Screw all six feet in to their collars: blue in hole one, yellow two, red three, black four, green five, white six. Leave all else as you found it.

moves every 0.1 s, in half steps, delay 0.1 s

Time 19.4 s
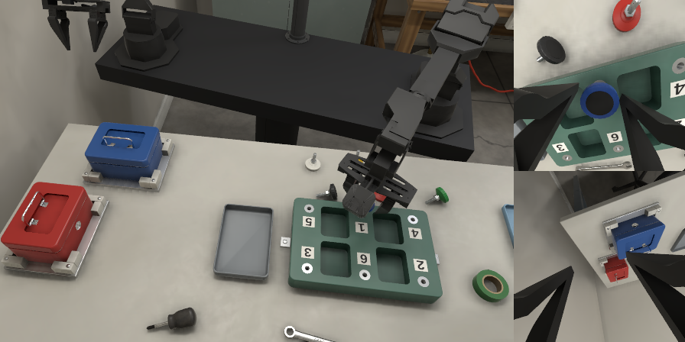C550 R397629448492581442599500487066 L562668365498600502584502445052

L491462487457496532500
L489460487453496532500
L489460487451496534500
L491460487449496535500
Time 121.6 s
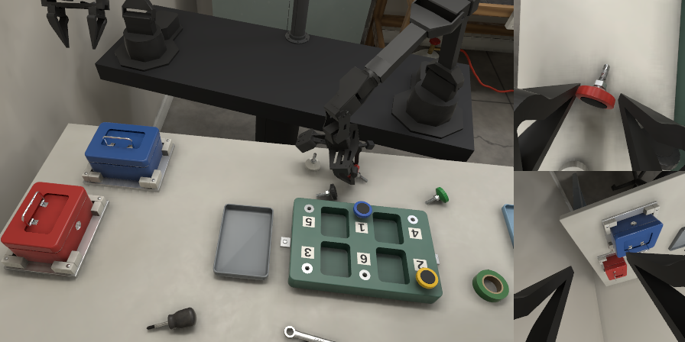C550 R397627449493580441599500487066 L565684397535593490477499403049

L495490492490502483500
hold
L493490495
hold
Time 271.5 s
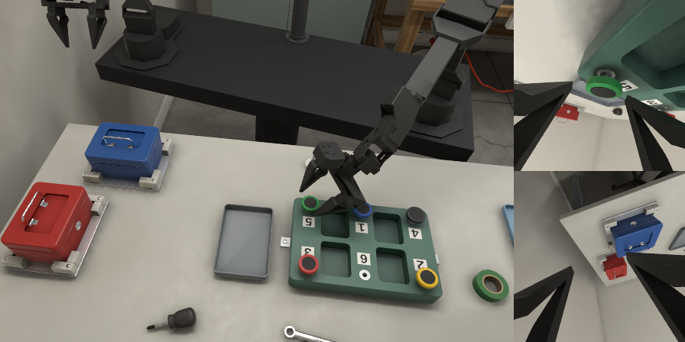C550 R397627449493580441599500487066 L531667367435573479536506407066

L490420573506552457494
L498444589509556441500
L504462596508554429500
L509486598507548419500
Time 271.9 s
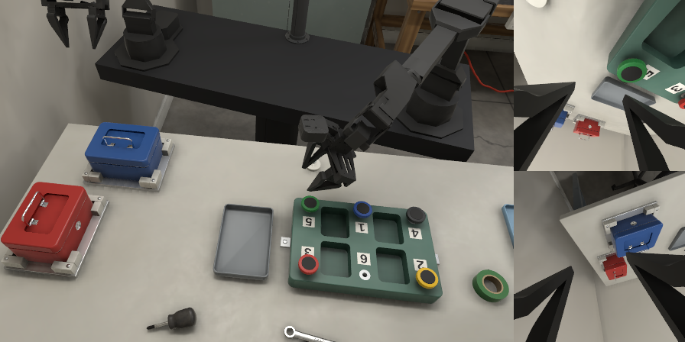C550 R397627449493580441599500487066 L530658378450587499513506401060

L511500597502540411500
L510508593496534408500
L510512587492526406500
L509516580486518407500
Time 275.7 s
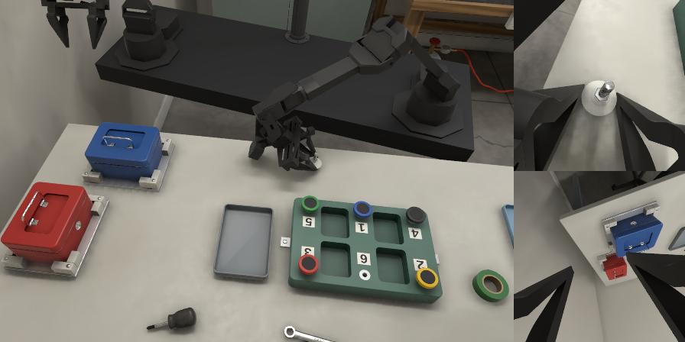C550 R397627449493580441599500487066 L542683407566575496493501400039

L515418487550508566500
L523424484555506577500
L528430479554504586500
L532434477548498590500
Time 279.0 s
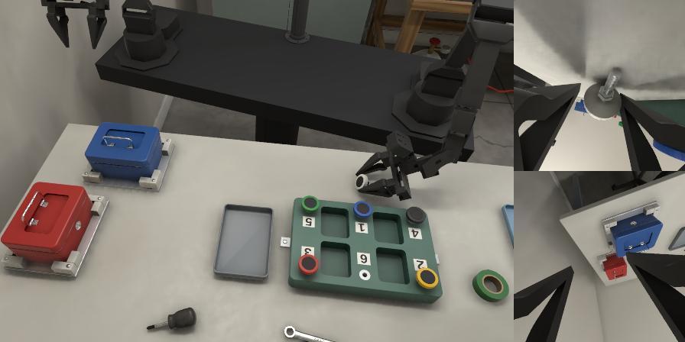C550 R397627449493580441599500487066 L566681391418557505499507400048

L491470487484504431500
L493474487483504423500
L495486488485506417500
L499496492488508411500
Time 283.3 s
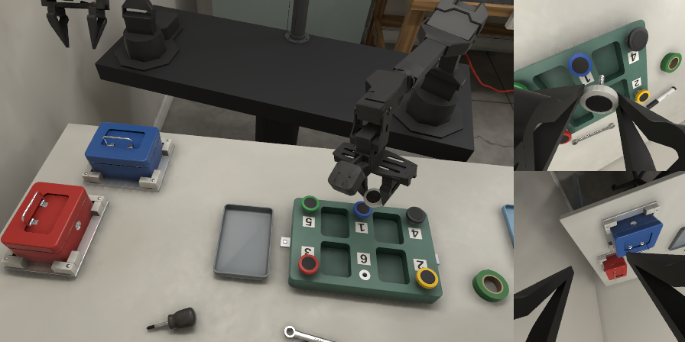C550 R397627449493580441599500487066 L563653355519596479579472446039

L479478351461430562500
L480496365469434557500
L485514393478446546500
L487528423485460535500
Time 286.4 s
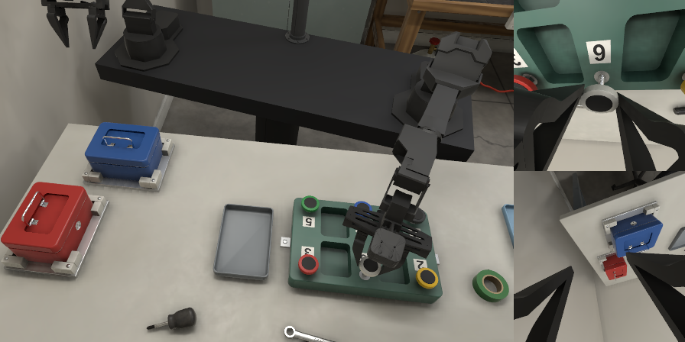C550 R397627449493580441599500487066 L558667328484594469591502458039

L496428496491528507500
L495426494491516507500
L495426494
hold
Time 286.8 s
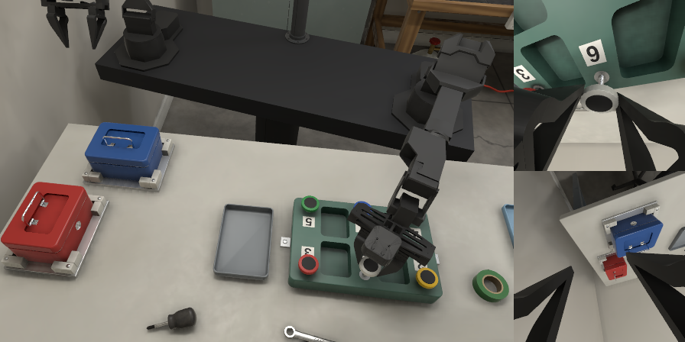C550 R397627449493580441599500487066 L558667328478594473582502443039

hold
L495426494489500507513
L495428494
L493434495485498509500
L490442495481494514500
L491444493475490518500
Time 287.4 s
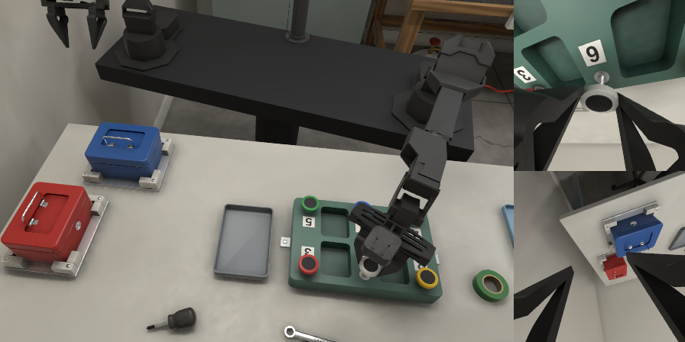C550 R397627449493580441599500487066 L558667328478593472582503442039

L491444489470490521500
L491442489466488521500
L491440487462486523500
L489438485460484526500
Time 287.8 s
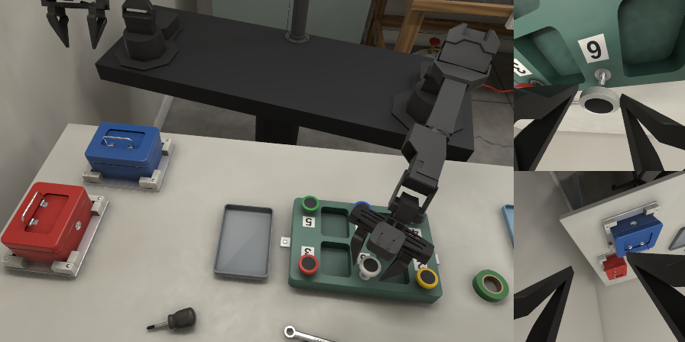C550 R397627449493580441599500487066 L557668326473588462585503447052

L489438485458484526500
L491438485460486526500
L486440483462488523490
L461452471471492517500
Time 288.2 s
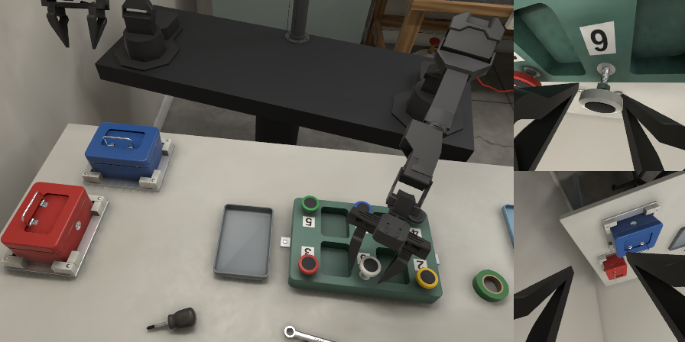C550 R397627449493580441599500487066 L556668324468578446589505454052

L440460457483494512500
L467456447489498507500
L509456445490502505500
L549454482
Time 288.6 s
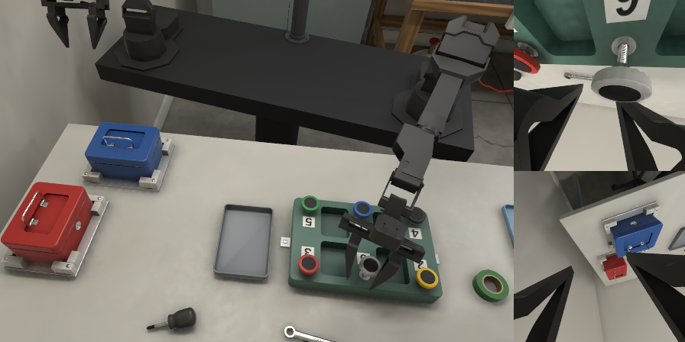C550 R397627449493580441599500487066 L551666319466572439590506457042

L572458518490498505500
L567462556
L557456575490500501500
L528460568
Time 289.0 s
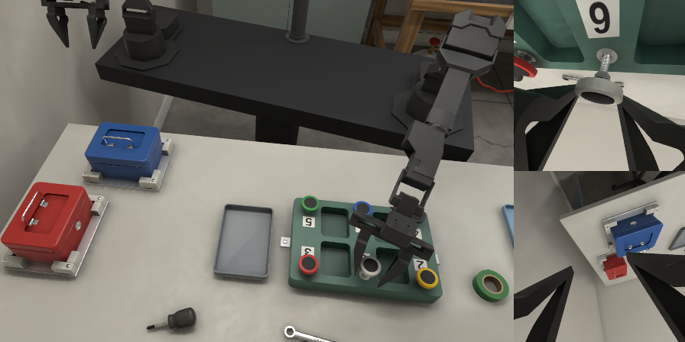C550 R397627449493580441599500487066 L557667323464571439589507456044

L486466551492498501500
L457476510496498500500
L433480470496500500500
L430478432
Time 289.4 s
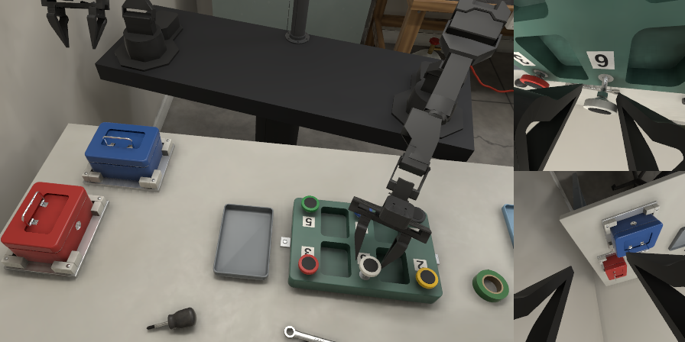C550 R397627449493580441599500487066 L558668330467572439591506458043

L427474418
L463460425
L507446443492506505500
L543442482491504507500
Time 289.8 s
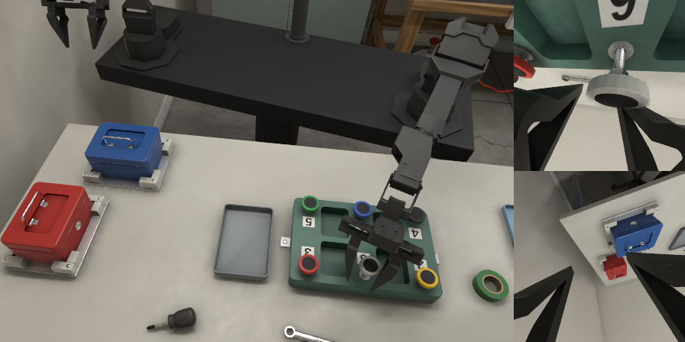C550 R397627449493580441599500487066 L552667318467572439590505457042

L566450518491498507500
L563454557491498507500
L555454575
L524460568
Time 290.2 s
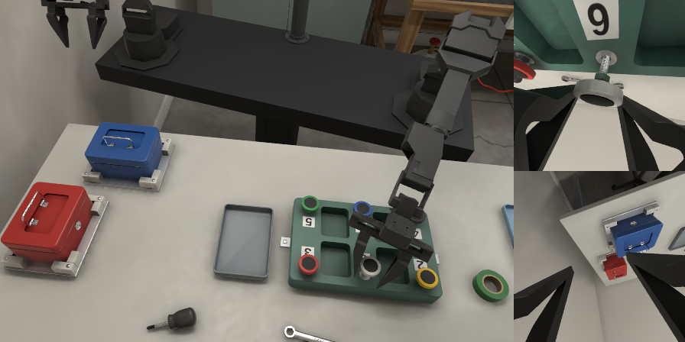C550 R397627449493580441599500487066 L557668323464572440589507455044

L484468550492496501500
L455476508494498501500
L431476468496500500500
L426474432
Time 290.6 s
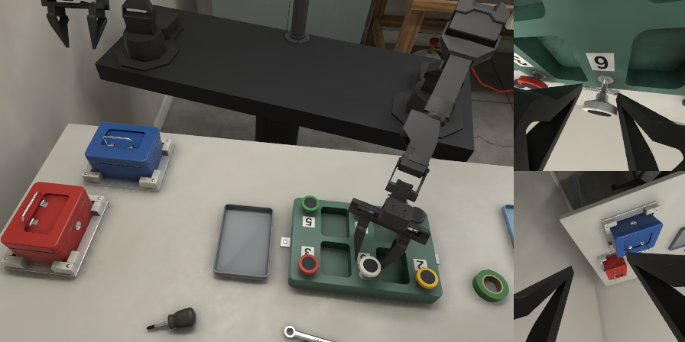C550 R397627449493580441599500487066 L558669330467572439591506458043

L427472420
L461458427492508503500
L507444443490508505500
L545440482491504507500
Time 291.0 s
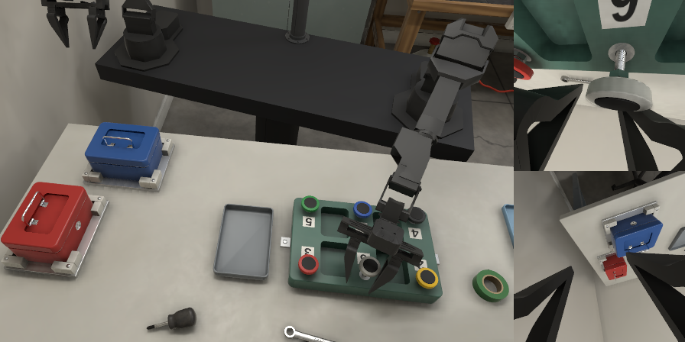C550 R397627449493580441599500487066 L552669319468573439591505458042

L572450518491498507500
L567452554
L561450573
L530452566490498501500
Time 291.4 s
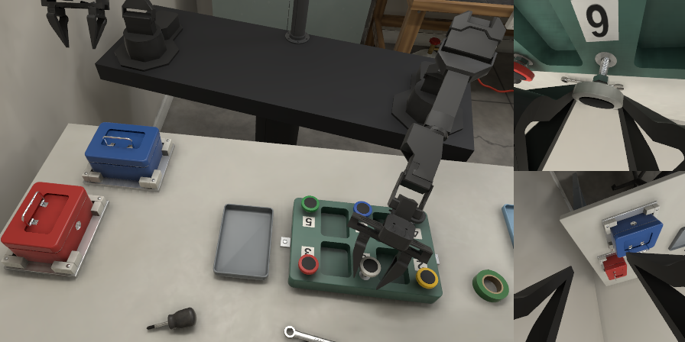C550 R397627449493580441599500487066 L557668323464572440589507455044

L488458549
L456468506494498501500
L433474474496500500500
L440474461
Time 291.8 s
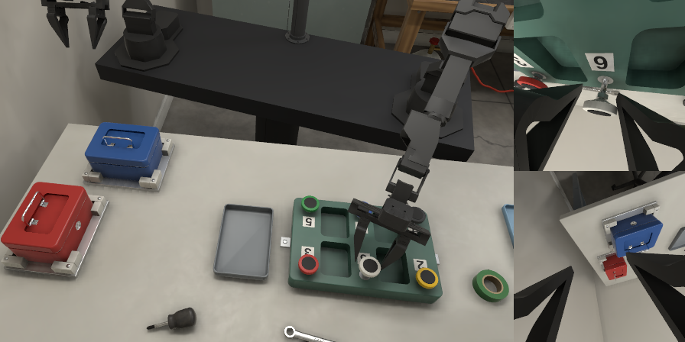C550 R397627449493580441599500487066 L558669329467572439591506458043

L443476473
hold
hold
hold
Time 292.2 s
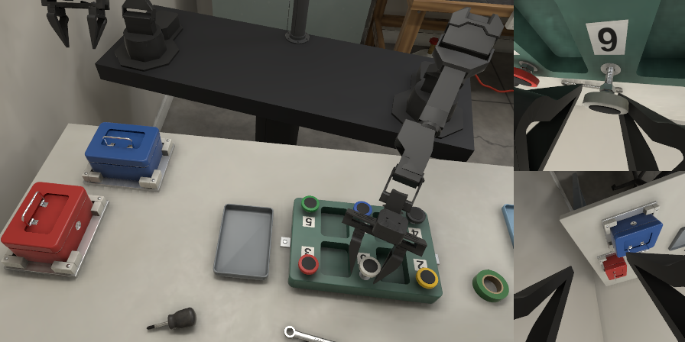C550 R397627449493580441599500487066 L555669324469573439591505459043

hold
hold
L450472480
L444466455494508505500
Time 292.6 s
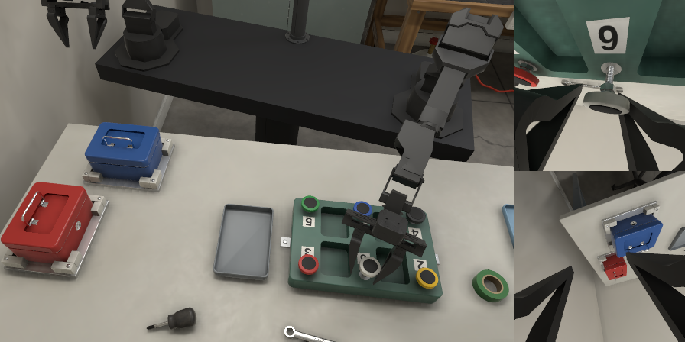C550 R397627449493580441599500487066 L555669323469573439591505459043

L470452438492506505500
L513438443491506507500
L548436480491502507500
L574450518491498507500
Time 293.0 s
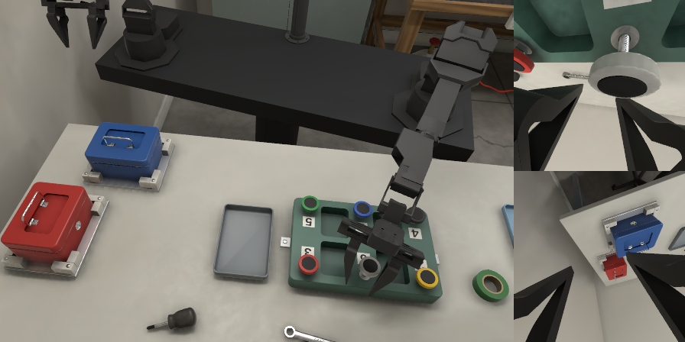C550 R397627449493580441599500487066 L552666317466572439589504455042

L567456558
L557454579
L530462572
L491468553492498501500
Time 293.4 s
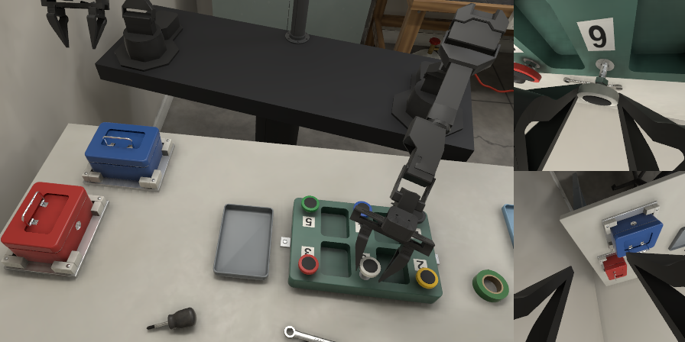C550 R397627449493580441599500487066 L558667326464571439589507455043

L457476510496498498500
L433480470498500500500
L428478434
L427474420
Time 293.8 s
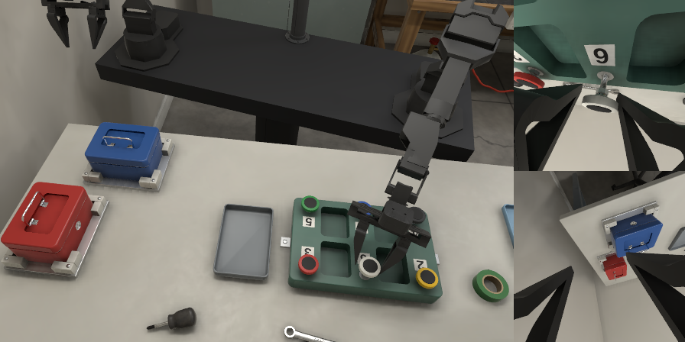C550 R397627449493580441599500487066 L557668326468573439591506459043

L465458425492506503500
L509444439490506505500
L548442480
L572452520490500505500
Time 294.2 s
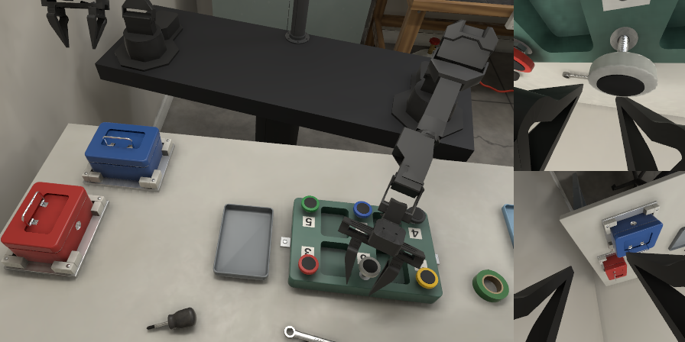C550 R397627449493580441599500487066 L553666317466572439589505456042

L566456560
L555454579
L530462572
L490470551492496501500
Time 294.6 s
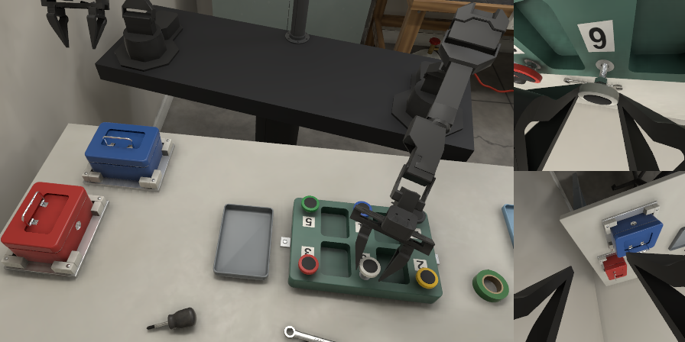C550 R397627449493580441599500487066 L558667326464571440589507455043

L459478510496496500500
L435480472498500500500
L428480436
L427476420
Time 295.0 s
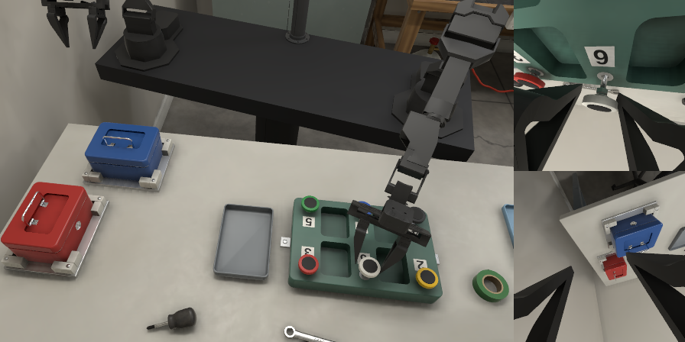C550 R397627449493580441599500487066 L558668327468572439591506459044

L463462425492506503500
L507446439490506505500
L542444478
L566452516491500507500
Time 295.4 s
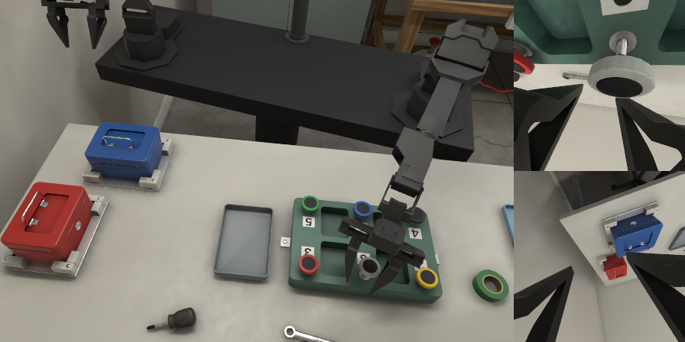C550 R397627449493580441599500487066 L553667317466572439589505456042

L563458557
L553454580490500503500
L528458570
L490464551492496501500
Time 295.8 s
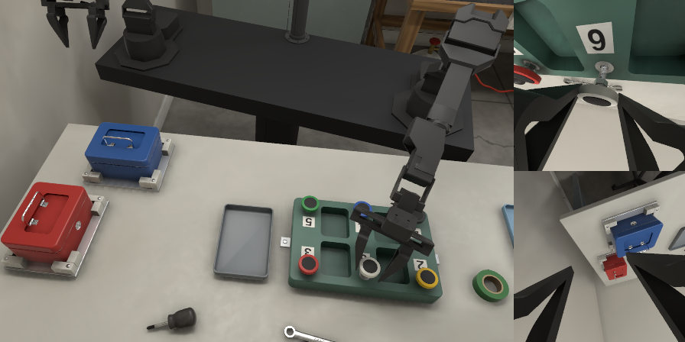C550 R397627449493580441599500487066 L558668326464571440589507455043

L457474508496496500500
L433478468496500500500
L428476432
L429472418
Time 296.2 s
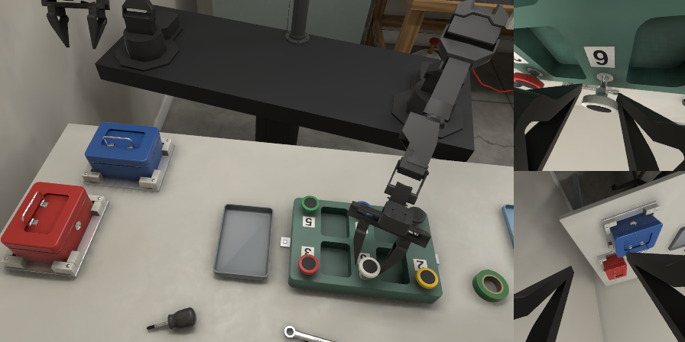C550 R397627449493580441599500487066 L558669328468573439591506459044

L465456425492508503500
L509442441490506505500
L548440480
L570452520491498507500
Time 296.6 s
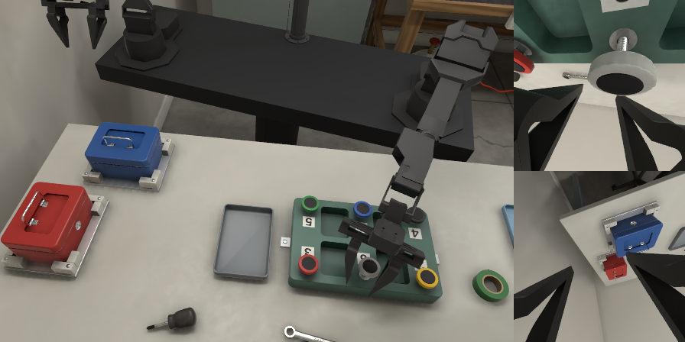C550 R397627449493580441599500487066 L553667317466572439589505455042

L564454561
L553452580490500503500
L528458570
L488466551492496501500
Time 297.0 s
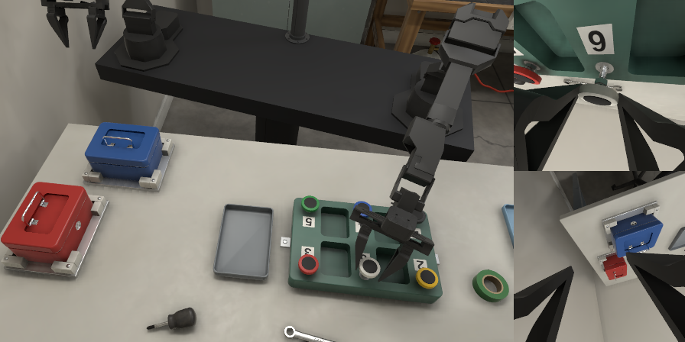C550 R397627449493580441599500487066 L558668326464571440589507455043

L455476510494496501500
L432480476496500500500
L437480463496504500500
hold
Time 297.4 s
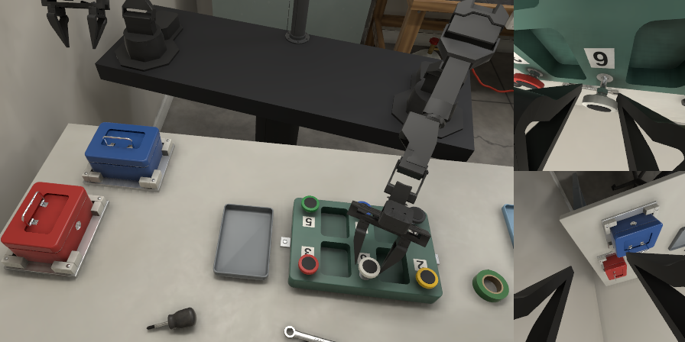C550 R397627449493580441599500487066 L558669327468572439591506460043

hold
hold
L457478510
hold
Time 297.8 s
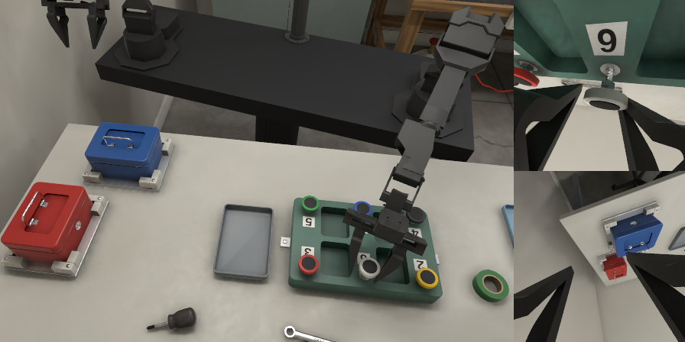C550 R397627449493580441599500487066 L556669324468572439591505459043

hold
L444478483
L438476457496508504500
L465462443492508505500
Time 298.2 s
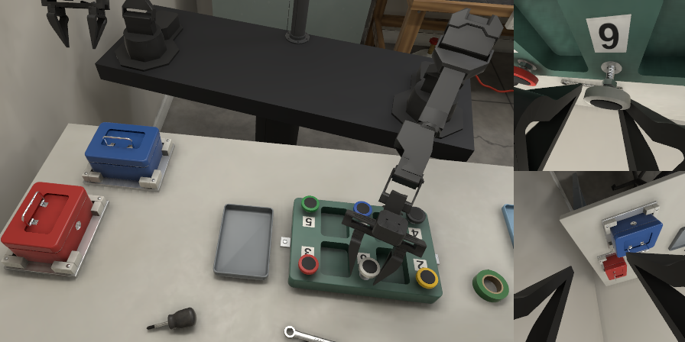C550 R397627449493580441599500487066 L555669322469572439591505459043

L508448449491506507500
L547444484
L572452518
L569454556
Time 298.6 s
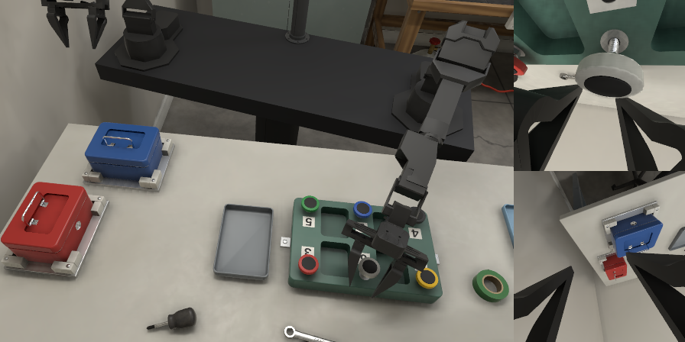C550 R397627449493580441599500487066 L555669317466572440589505455043

L557450573
L526454568
L486458551
L455468508492496501500
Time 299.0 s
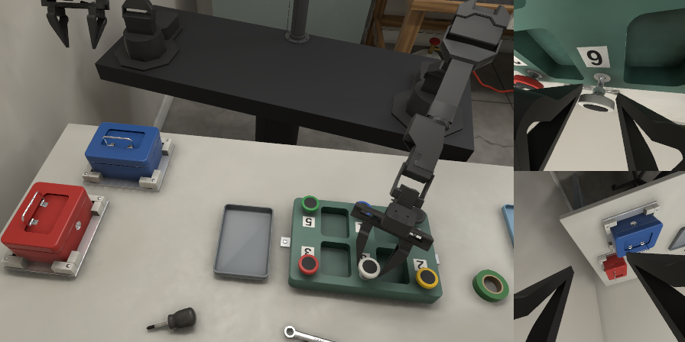C550 R397627449493580441599500487066 L559669329465572440590506456042

L431474468494500501500
L428472432
L429470418
L465456425492508505500
